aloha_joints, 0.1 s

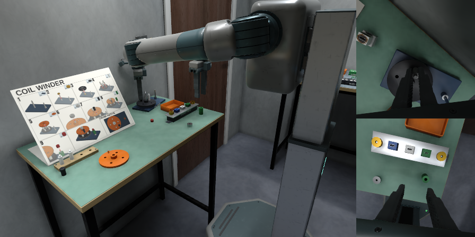R joints 78 17 -86 129 -99 98 -69, 394 -9 125, 0 0 -100, 1 -100 0, 48. L joints 81 9 -90 55 -97 84 -88, 753 56 58, 0 0 -100, 72 -70 0, 12. Torso joints 775. Base. Camera -195 936 514, 55 -71 -43, -80 -60 -3
[1.407, 0.158, -1.563, 0.959, -1.698, 1.460, -1.533, 0.10, 1.359, 0.293, -1.497, 2.260, -1.729, 1.709, -1.206, 0.38, 0.775, 0.000, 0.000, 0.000]

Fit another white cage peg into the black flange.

[1.408, 0.156, -1.562, 0.955, -1.696, 1.462, -1.536, 0.20, 1.359, 0.293, -1.497, 2.260, -1.729, 1.709, -1.206, 0.38, 0.775, 0.000, 0.000, 0.000]
